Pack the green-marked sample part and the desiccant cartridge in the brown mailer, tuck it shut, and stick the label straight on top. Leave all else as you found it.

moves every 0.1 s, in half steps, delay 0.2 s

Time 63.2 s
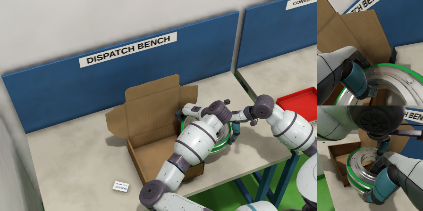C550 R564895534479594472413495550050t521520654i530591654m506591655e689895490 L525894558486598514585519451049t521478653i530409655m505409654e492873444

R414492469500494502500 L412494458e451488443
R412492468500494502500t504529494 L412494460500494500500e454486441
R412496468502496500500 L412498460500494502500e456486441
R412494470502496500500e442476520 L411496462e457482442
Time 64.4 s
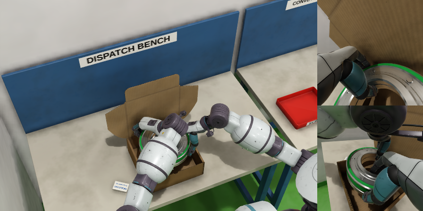C550 R521896521481594471410495542050t521520654i530590654m506590655e656889494 L480895541485598513589519458049t521478653i530409655m505409655e471866416

R502494500502500500500 L505496497
R500508502 L502510498
R499526504 L502528502
R501544504 L504546503
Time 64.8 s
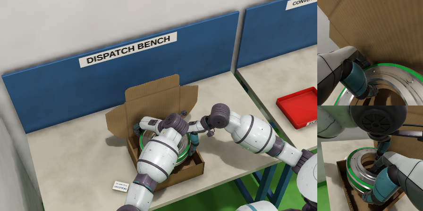C550 R521898521482594471409495542050t521520654i530590654m506590655e656890494 L480897541485598513589519458049t522478653i530409655m506409655e471867416

R504552503 L504552501
R504556501 L506558499e508520491
R504558499 L505560497e509518494
R502554498 L505554497e509518494
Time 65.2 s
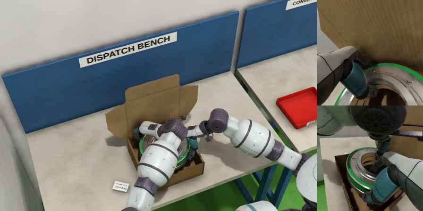C550 R521909522482594471409495542050t521520654i530590654m506590655e657894491 L480908542485598512589519458049t522478653i530409655m506409655e473871415

R502550500t505530494i499484497m500491497 L505550497e509518494
R504542499 L506544499e509516497
R504530499 L506532499e507514497
R502520500 L504522499e507510497
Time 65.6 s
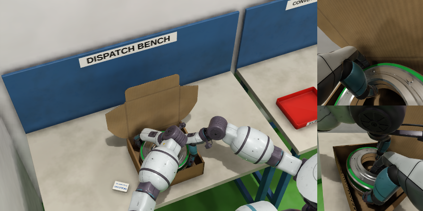C550 R521921521482594471409495542050t521520654i529590655m506590655e658898487 L480920542485598512589519458049t522478653i530409655m506409655e474875414

R502520500500500500500 L503522496e507508497
R502522498 L503524496e506508499
R502520498 L504520499e504508501
R502510498 L504510499e502506500
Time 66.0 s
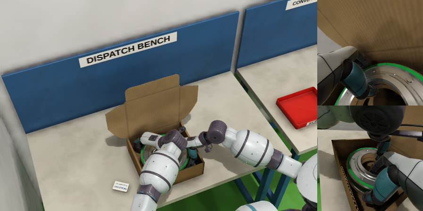C550 R521928522482594471409495542050t521520654i529590655m505591655e659899485 L480927542485598512589519458049t522478653i530409655m506409655e476877413

Le502502500
hold
hold
R502492500500500500500 L502492498500500500500
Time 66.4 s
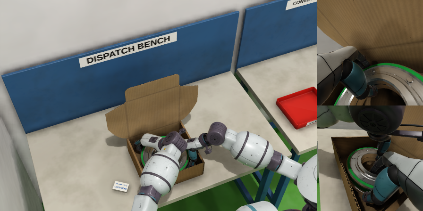C550 R521929522481594471409495542050t522520654i529590655m505591655e659900485 L480928542485598513589519458049t522478653i530409655m506409655e476877413

hold
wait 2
R500500500t503525495i500486497m501492497 L500498500t503476496i499516497m500509498
Rt501511499i500494499m500497499 Lt501490499i499507499m500504499
Rt500499500i500501500m500501500 Lt501500500i500499500m500499500
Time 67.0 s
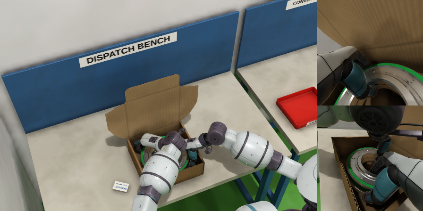C550 R521929522481594471409495541050t522520654i529590655m506591655e659900485 L480928542485598512589518458049t522478653i530409655m506409655e476877413

Lt500501500
Rt500499500i500501500m500501500 Li500499500m500499500
Lm500499500
Rt500498500i500502500m500502500 Lt500502500i500498500m500498500
R500498500t500495500i500507500m500507500 Lt500505500i500493500m500493500
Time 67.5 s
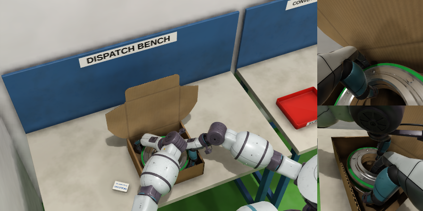C550 R521929522481594471409495542055t522517654i529593655m506593655e658900485 L480928542485598512589519458054t522481653i530406655m506406655e476878413

Rt500493500i500510500m500510500 L500498500t500508500i500490500m500492500
Rt500497500i500507500m500507500 Lt500505500i500493500
Rt500501500 Lt500501500i500498500
hold
hold
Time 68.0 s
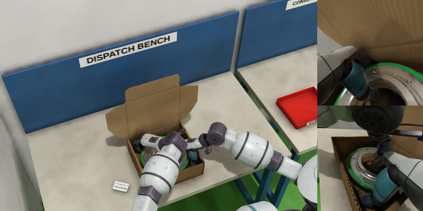C550 R521929521481594471409495542067t522514654i529602655m506602655e659900485 L480928542485598512589519458067t522486653i530399655m506399655e476878413

hold
Li500500499
hold
R500496500 L500496500
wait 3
R500474502 L500472500t500501500i500499500m500499499
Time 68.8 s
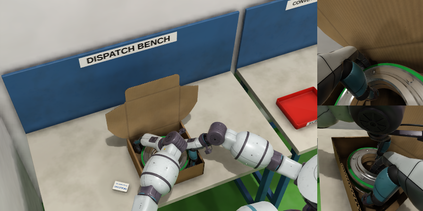C550 R521929521481594471409495542067t522514654i529602655m506602655e659900485 L480927542485598513589519458067t522486653i530399654m506399655e476877413

R500448502500502500500 L502442500t500504500i500496500m500496499
R498424502 L500416502t500507500i500492500m500492500
R500424498 L500414500t500510500i500490500m500490500e484468509
R502418498 L498410500500498500500t500508500i500492500m500492500e482466511
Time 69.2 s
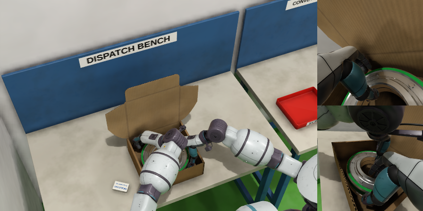C550 R521918522481594471410495543067t522514654i529602655m506602655e658898487 L481916542485598513589519458077t522491653i530393654m506393654e475875414

R508416501 L493410495e481466505
R525426498504504503500 L473434467505498495500e471470467
R545430498509510506500 L448454438510496492500e459468422
R566438493514518511500 L430476414512494488500e452464392
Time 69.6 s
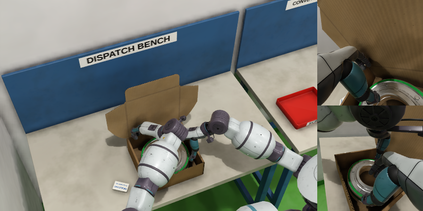C550 R523903522480594472410494543067t522514654i529602655m506602655e659893492 L479901540486598514589519460089t522497653i530387654m506387654e470868413

R577440491518520513500 L427484410515494486500e452458382
R585446493520522514500 L427496408515494486500e457448375
R588446497520524514500 L430506411515494486500e461438373
R586442499520524514500 L432522413519492487500e469428375
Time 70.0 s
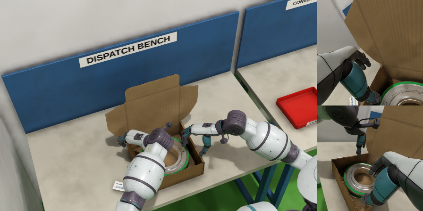C550 R537891521469594487418480554067t522514654i529602655m506602655e675897489 L464898522493597523592515465090t522497653i530387654m506387654e460860389

R581448500518524511500 L440548412519492487500
R572440507520524512500 L453562419521492487500
R561438513520524512500 L464578429522492488500
R543438524520524512500 L477586445520494489500
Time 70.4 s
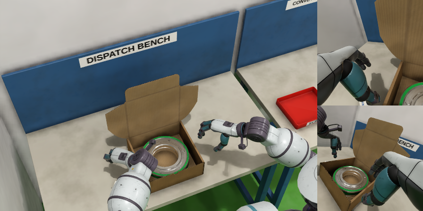C550 R556877522459591510433463564067t522514654i529602655m506602655e689901483 L451907504501593538596510472090t522497653i530387654m506387654e455845366

R522438534520522512500 L486576465515496495500
R506452534517520509500 L493566483
R497470528513516506500 L499558494502498498500
R493484515509510504500 L500534500
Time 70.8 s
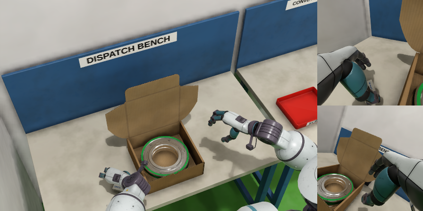C550 R560867528455585526445451567067t522514654i529602655m506602655e691902481 L449921498504589546597509475090t522497653i530387654m506387654e455842358

hold
hold
hold
hold
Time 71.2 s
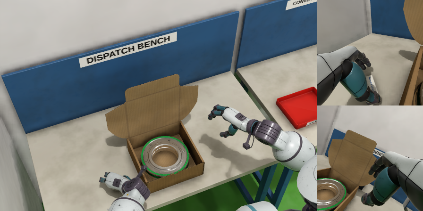C550 R559864530455584531449447568067t522514654i529602655m506602655e688903481 L448925498504589546597508476090t522497653i530387654m506387654e456845358

hold
R500502502 L500502502
R500504502
hold
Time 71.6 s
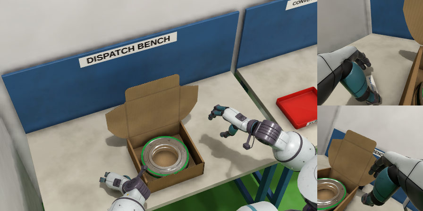C550 R559865530455584531449447568067t522514654i529602655m506602655e688903481 L449925498504589546597508476090t522497653i530387654m506387654e456845358

L500500500
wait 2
L500502500
L500506500
L498512500
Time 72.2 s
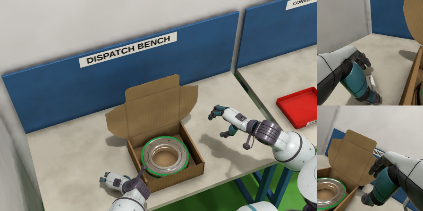C550 R559865530455584531449447568067t522514654i529602655m506602655e688903481 L448926498504589546597508476090t522497653i530387654m506387654e456845358

L498514498
L498512498
L498512500
L500512500
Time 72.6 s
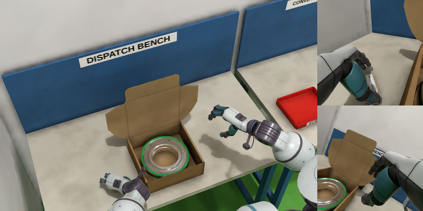C550 R559865530455584531449447568067t522514654i529602655m506602655e688903480 L448928498504589546597508476090t522497653i530387654m506387654e456847358

L500512500
L500512500
L500512500
L500512500
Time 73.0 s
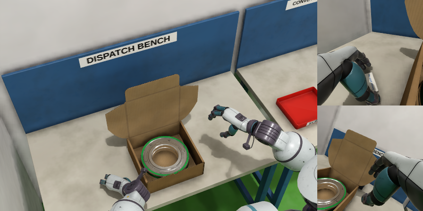C550 R559865530455584531449447568067t522514654i529602655m506602655e688903481 L448931498504589546597508476090t522497653i530387654m506387654e457848358

L500500500
hold
Lt499500500
hold
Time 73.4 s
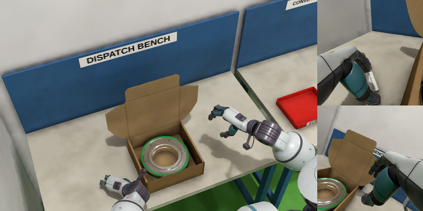C550 R559865530455584531449447568067t522514654i529602655m506602655e688903480 L448931498504589546597508476090t522497653i530387654m506387654e457849358

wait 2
Li500502500m500501500
Lt500496500i500505500m500504500
Lt500495500i500506500m500505500
Li500506500m500505500
Lt499495500i500506500m500505500
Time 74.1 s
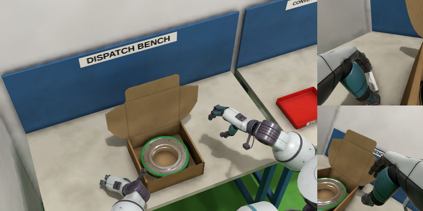C550 R559865530455584531449447568067t522514654i529602655m506602655e688903481 L448931498504589546597508476086t522496653i530390654m506389654e457849358

Lt499495500i500506500m500505500
Li500506500m500505500
Lt500496500i500506500m500505500
Lt500496500i500505500m500505500
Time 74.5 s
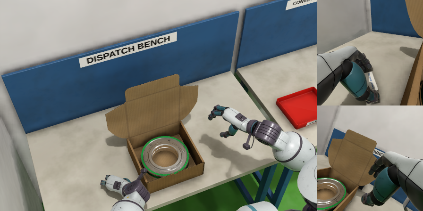C550 R559865530455584531449447568067t522514654i529602655m506602655e688903481 L448931498504589546597508476072t521490653i530398654m506396654e457849358

Lt500496500i500505500m500505500
Lt500501500i500505500m500505500
Lt500501500i500505500m500499500
L500502500i500504500
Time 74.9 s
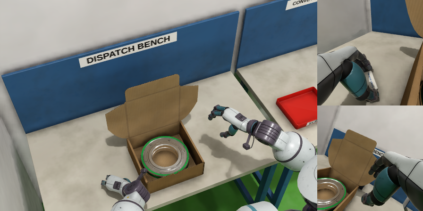C550 R559865530455584531449447568067t522514654i529602655m506602655e688903481 L448931498504589546597508476065t522488653i530405654m506400654e457849358

L500504500t500499500i500504500
Li500504500
Li500504500
L500504500i500504500
Li500504500
